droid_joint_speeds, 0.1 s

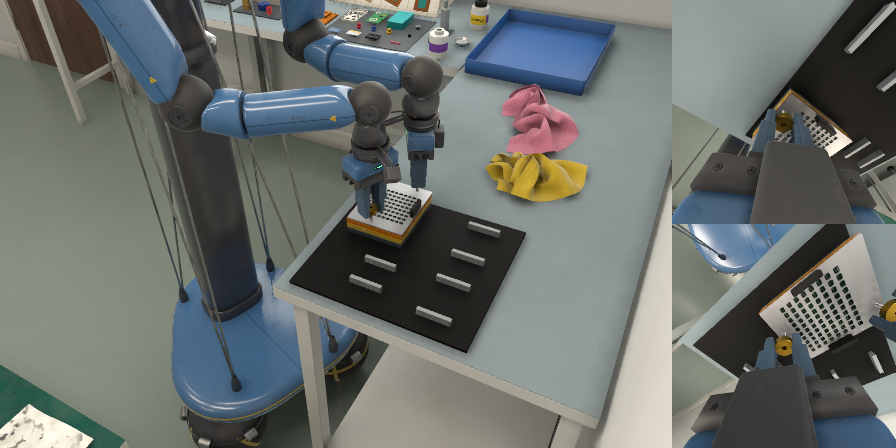R joints -45 15 82 0 -97 -129, 396 99 83, 0 0 -100, 11 99 0, 24. L joints 4 -7 108 0 -100 44, 388 236 81, 0 0 -100, 74 -67 0, 24. Torso joints 784. Base. Camera 1073 -511 822, -60 46 -65, 64 77 -5

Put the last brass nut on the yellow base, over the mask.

[0.04, -0.05, 0.07, 0.07, 0.02, -0.06, 1.00, -0.01, -0.02, 0.03, 0.00, 0.00, 0.01, 1.00, 0.000, 0.000, 0.000, 0.00]
